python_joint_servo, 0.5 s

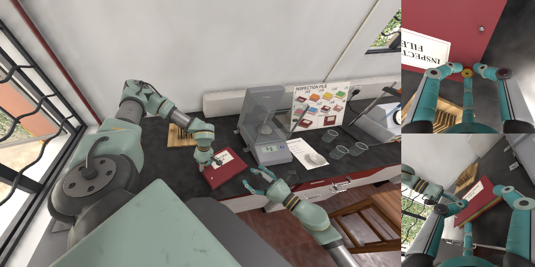R joints 36 28 -65 95 -71 25 -91, 465 88 979, 20 97 -15, 16 -19 -97, 69, tips 0 -8 147, 53 28 147, -51 30 147. L joints 85 60 -117 123 -133 77 -102, 365 300 920, 0 0 -100, -86 -51 0, 25, tips 0 20 147, 18 -11 146, -18 -10 147. Torso joints 490. Base. Head 43 45. Camera 85 57 1528, 51 48 -71, 68 -73 0
right.servo_j([0.622, 0.483, -1.136, 1.653, -1.246, 0.443, -1.594])
right.gripper.move(0.069)
right.move_thumb(0.000, -0.008, 0.147)
right.move_index(0.053, 0.028, 0.147)
right.move_middle(-0.051, 0.030, 0.147)
left.servo_j([1.484, 1.047, -2.050, 2.154, -2.323, 1.351, -1.783])
left.gripper.move(0.025)
left.move_thumb(0.000, 0.020, 0.147)
left.move_index(0.018, -0.011, 0.146)
left.move_middle(-0.018, -0.010, 0.147)
torso.move(0.490)
base.move(0.000, 0.000, 0.000)
head.move(0.750, 0.787)

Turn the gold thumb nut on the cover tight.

left.servo_j([1.505, 1.042, -2.078, 2.155, -2.314, 1.332, -1.928])
left.gripper.move(0.017)
left.move_thumb(0.000, 0.011, 0.147)
left.move_index(0.017, -0.009, 0.147)
left.move_middle(-0.017, -0.009, 0.147)
base.move(0.000, 0.000, -0.001)
